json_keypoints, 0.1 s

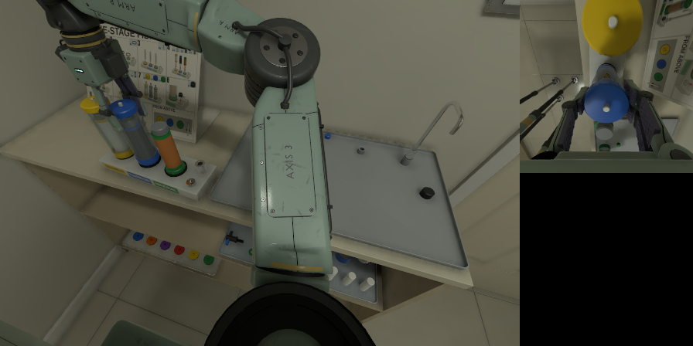R 548 446 1029, 0 0 -100, 100 0 0, 55. Base. Head 18 49. Camera 230 24 1326, 62 20 -75, 31 -95 0
{"arm": {"points": [547.6, 445.7, 1148.9, 510.1, 446.1, 1029.0, 585.0, 445.8, 1028.9]}, "base": [0.0, 0.0, 0.000], "head": [0.313, 0.855]}

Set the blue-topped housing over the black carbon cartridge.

{"arm": {"points": [545.6, 445.0, 1147.9, 515.8, 460.7, 1028.0, 575.5, 430.0, 1027.9]}, "base": [-0.2, -0.1, 0.000], "head": [0.312, 0.854]}
